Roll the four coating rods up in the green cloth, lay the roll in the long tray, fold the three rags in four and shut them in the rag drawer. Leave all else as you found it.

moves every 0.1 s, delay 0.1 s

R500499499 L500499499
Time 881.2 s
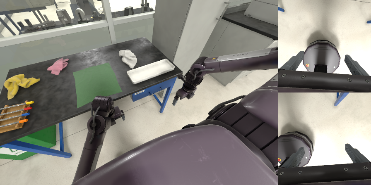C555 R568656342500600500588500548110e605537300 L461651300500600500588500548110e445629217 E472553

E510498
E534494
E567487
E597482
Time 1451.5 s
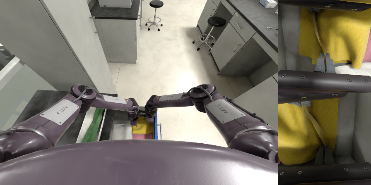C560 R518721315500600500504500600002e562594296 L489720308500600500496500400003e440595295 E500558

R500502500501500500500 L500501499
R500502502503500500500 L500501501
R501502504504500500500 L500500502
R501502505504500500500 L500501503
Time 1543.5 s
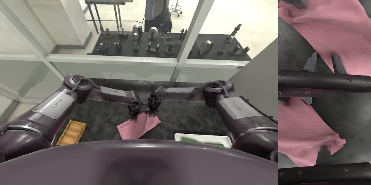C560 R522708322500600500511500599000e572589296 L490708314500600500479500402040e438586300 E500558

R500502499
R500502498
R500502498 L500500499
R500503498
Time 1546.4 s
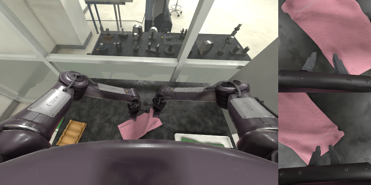C560 R530700318499600500523500597028e585585293 L490700314500600500469500405044e435580303 E500558

R517480496500517499507 L503478505500517500504
R520483496500516500500 L504481506500516500500
R519486496500513500500 L504485506500513500500
R515490496500509500500e511493496 L502490505500509500500
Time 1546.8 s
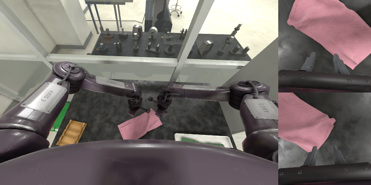C560 R536693317500600500544500590038e592582290 L492692316500600500448500414048e436574304 E500558

R509495497500506500500 L500494502500506500500e505494502
R504498498 L499497500e506495502
R500499499500500499503 Le504498501
R499499499
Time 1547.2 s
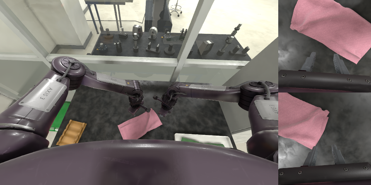C560 R541690316500600500553500585038e596580289 L492688318500600500440500420048e437570306 E500558

R499499499500500500500
R499499499
hold
hold
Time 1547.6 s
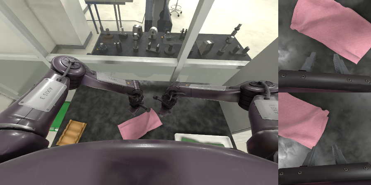C560 R541690316500600500553500585041e596580288 L492688318500600500440500420048e437570306 E500558

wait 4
R498499497500501500500 L502498500500501500500
R497497495500503500500 L506497500500503500500
R497495492501507500500 L512496501500506500500
R497494490501510500500 L517495503500508500500
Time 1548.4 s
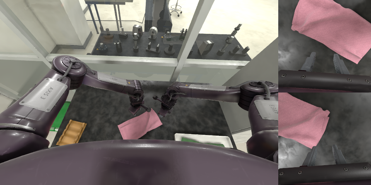C560 R540689316500600500554500584041e597580288 L494688318500600500439500421048e439570306 E500558

R495493486501511501500 L522493504499509500500
R494492485501512501503 L525492503499510500500
R494491485501513501500 L526492504499511500500
R494491485501514501500 L525493504499511500500
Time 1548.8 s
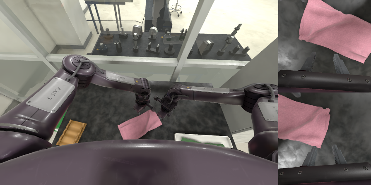C560 R538687310499600502568499573041e599580286 L503685320500600498428499430048e447569306 E500558

R494491484501514501500 L525492504499511500500
R494492485501513501500 L524492504499511500500
R494492486501512501500 L522493504499510499500e523506494
R495493488501510500500 L519494503499509499500e517509493
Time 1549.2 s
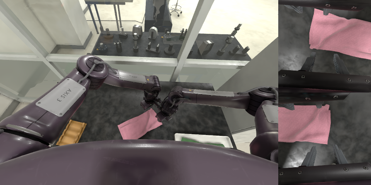C560 R536683304498600504582499557044e602581283 L515682323499600496417497444048e459568304 E500558

R496495492500507500500 L512496501500506500500e514506494
R497497494500504500500 L506497501500503500500
L502499500500502500500
R499499498500500500500 L500499499
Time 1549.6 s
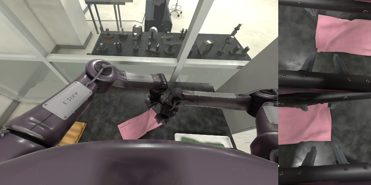C560 R535681300498600505588499547044e602582282 L521681324499600495412497453048e465570302 E500558

hold
hold
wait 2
L498499499
L497499499
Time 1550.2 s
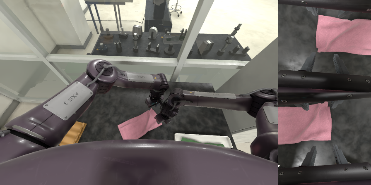C560 R535681300498600504588500547044e602582282 L522681324499600496412497453048e465570302 E500558

hold
hold
hold
R499502499 L499501499
R499507499e499506502 L499507499e502509499
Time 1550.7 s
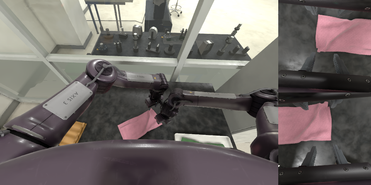C560 R535681300498600504588500547044e602582282 L521681324499600496412497453048e465570302 E500558

R499514499e499514502 L499515498e501518499
R499521500e499520501 L499521498e502523499
R499526499e499523500 L499525499e503525498
R499524499e499523500 L499524499e503524498
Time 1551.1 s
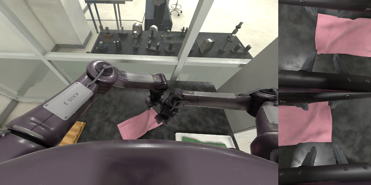C560 R535682301498600504588500547044e602581283 L521681324499600496412497453048e465571302 E500558

R499520499e500521500 L499520499e502522499
R499519499e500520500 L499518499e501521499
R499519499e500519500 L499519499e501521499
R499519499e500519500 L499519499e502521499
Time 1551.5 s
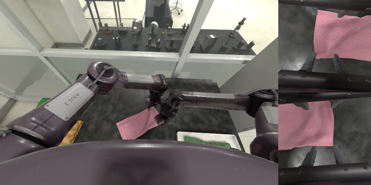C560 R534683300498600504588500547044e602582282 L521682324499600496412497453048e465572301 E500558

R499515499e501518501 L499515499e501518500
R500508499e501513501 L499508499e499512501
R500502500
hold
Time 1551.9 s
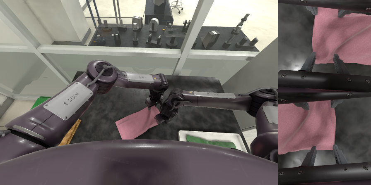C560 R535681300498600504588500547044e602581282 L521681324499600496412497453048e465570302 E500558

hold
hold
hold
R499500499 L499501499
